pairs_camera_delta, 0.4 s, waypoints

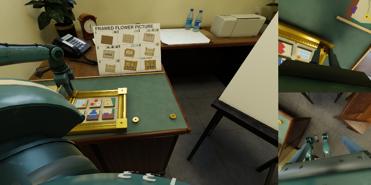R 355 112 212, 0 73 68, 80 41 -44, 110. L -347 -7 677, 0 73 68, -23 -66 71, 25. Base. Head 37 43. Camera 1273, 0 -73 -68

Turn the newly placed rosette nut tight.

R: position x=-1 y=+0 z=+0 | L: position x=+0 y=+0 z=+0 rotation rx=+0.1 ry=+39.2 rz=+35.9 grip=-25 | base forward=-1 left=+0 turn_left=+0.0 | head pan=-0.1 tilt=+0.0
